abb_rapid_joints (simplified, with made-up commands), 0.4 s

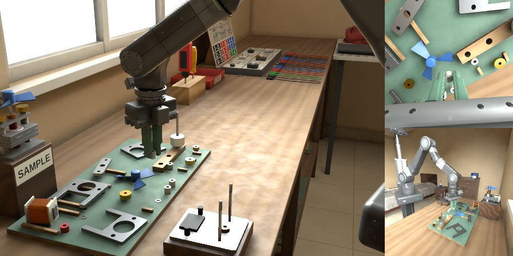R joints -25 55 70 0 54 33, 623 193 81, 1 0 -100, -13 -99 0, 14. Torso joints 491. Base. Camera -18 809 466, 60 -72 -35, -76 -65 0
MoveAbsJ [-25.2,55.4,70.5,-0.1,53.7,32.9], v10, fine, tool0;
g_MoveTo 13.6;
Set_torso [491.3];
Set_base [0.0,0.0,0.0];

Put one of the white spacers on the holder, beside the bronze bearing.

MoveAbsJ [-33.1,46.5,83.5,0.2,50.1,31.9], v300, fine, tool0;
g_MoveTo 0.0;
Set_base [0.1,0.2,0.0];
